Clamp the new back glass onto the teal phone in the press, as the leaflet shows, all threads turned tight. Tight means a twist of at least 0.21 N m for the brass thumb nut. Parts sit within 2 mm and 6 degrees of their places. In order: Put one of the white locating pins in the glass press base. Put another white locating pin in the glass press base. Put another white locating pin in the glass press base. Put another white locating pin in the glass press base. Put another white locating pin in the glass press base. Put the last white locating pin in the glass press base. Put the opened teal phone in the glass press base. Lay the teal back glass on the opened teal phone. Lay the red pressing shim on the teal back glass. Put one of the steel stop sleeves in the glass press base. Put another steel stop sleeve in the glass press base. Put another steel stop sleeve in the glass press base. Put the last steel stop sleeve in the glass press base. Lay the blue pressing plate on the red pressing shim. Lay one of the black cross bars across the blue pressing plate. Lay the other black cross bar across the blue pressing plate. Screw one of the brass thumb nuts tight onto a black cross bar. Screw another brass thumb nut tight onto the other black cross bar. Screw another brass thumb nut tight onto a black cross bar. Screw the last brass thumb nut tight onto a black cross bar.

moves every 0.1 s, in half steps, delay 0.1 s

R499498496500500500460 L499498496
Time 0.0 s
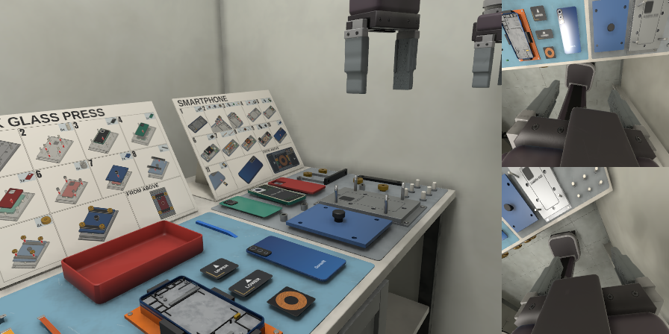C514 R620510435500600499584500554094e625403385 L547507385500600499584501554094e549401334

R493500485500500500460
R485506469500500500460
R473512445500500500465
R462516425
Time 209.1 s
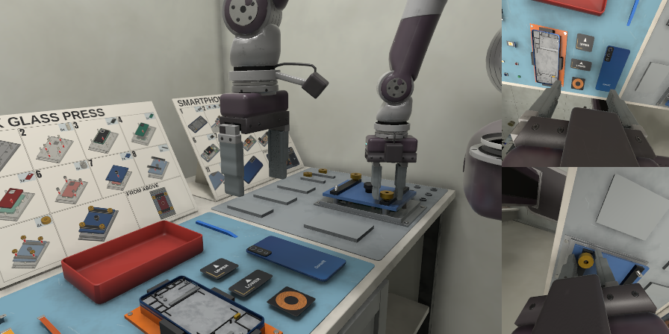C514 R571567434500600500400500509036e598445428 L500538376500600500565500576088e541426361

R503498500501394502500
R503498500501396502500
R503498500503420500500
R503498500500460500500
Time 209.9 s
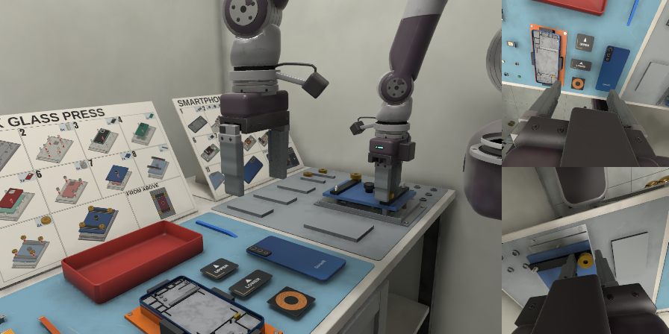C514 R571566434500600500429500430036e598445428 L501538376500600500565500576088e541426361

hold
R503498500500500500480
hold
hold
hold
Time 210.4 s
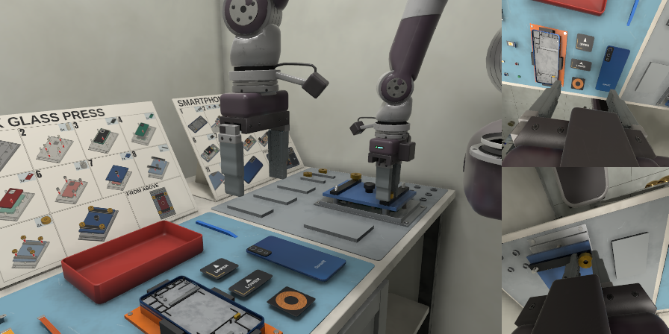C514 R571566434500600500429500430025e598445428 L501538376500600500565500576088e541426361

R502498499500524500500
R502498499500566500500
R502498499498594501500
R502498499498604501500
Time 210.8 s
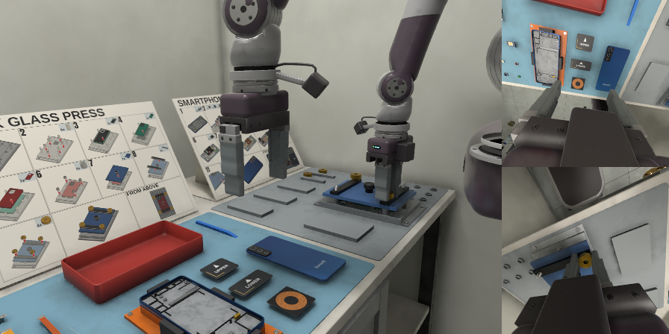C514 R571566434500600500415500448025e598445428 L501538376500600500565500576088e541426361

R502498499498606501500
R502498499498604501500
R502498499498604501500
R502498499498606501500
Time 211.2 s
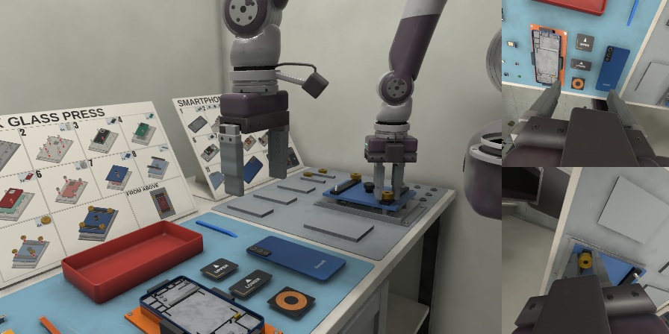C514 R571567434500600500402500522025e598445428 L500538376500600500565500576088e541426361

R503498500498606501500
R503498500498604501500
R504498499498604501500
R503498497498606501500e507502499 Le498500501
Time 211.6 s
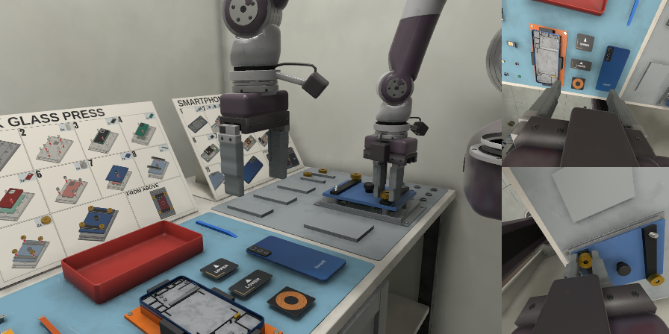C514 R571567434500600500447500585025e597445428 L500538376500600500565500576088e541426360

R503498497498606501500
R503498497498606501500
R503498497498604501500
R503498497498604501500
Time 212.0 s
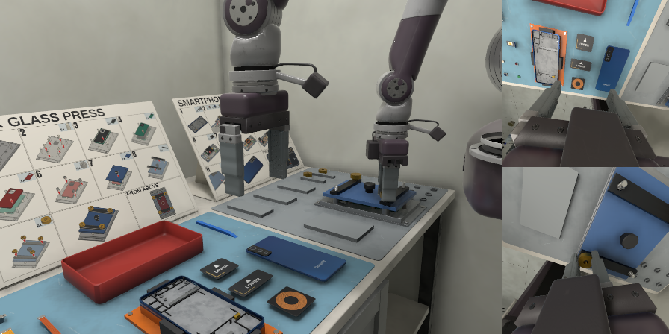C514 R571567434500600500523499597025e598445427 L501538376500600500565500576088e541426361

R503498497498606501500
R503498497497606503500
R503498497497604503500
R503498497498604501500
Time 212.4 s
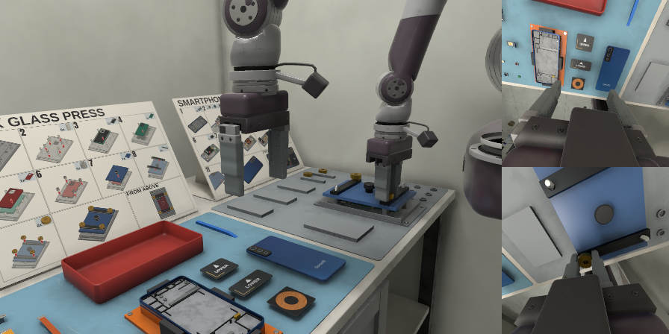C514 R571567434500600500585499553025e598445428 L500538376500600500565500576088e541426361

R503498497498606501500
R503498497498606501500
R503498497498604501500
R503498497498604501500
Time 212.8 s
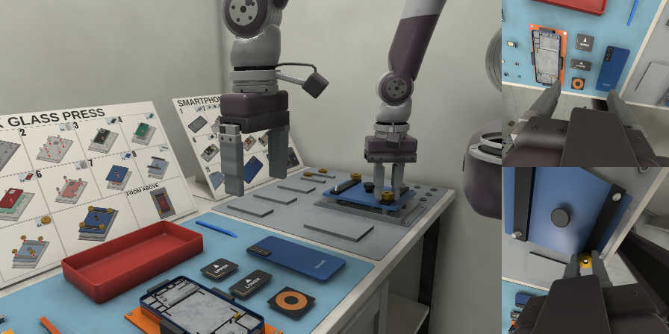C514 R571567434501600500597499477025e597445428 L500538376500600500565500576088e541426361

R503498497500606503500
R502498499500606503500
R502498499498604501500
R502498499498604501500
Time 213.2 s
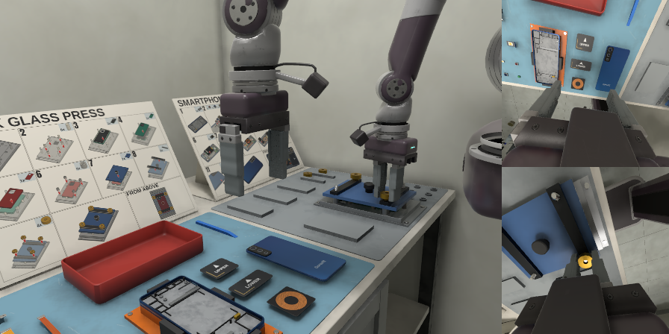C514 R571567434501600500553500415025e597445428 L500538376500600500565500576088e541426360

R502498499500582503500
R502498499500540503500
R502498499498510501500
hold
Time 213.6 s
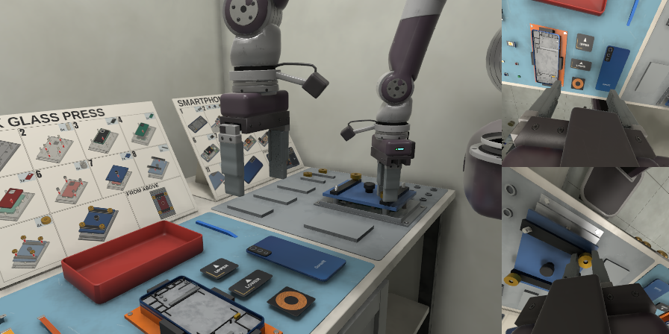C514 R571567434500600500500500400025e597445428 L501538376500600500565500576088e541426361

hold
hold
R502498499498500501511
hold
hold
